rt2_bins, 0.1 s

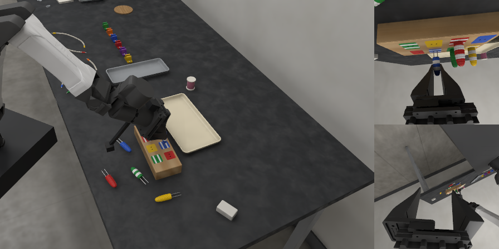R 251 -87 129, 21 69 -69, -57 66 49, 75. L 474 525 81, 54 60 -59, -74 67 0, 17. Camera 750 -98 780, -22 69 -69, 92 38 8

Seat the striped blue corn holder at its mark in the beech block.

0 128 128 128 128 128 128 0 128 128 124 129 126 128 211
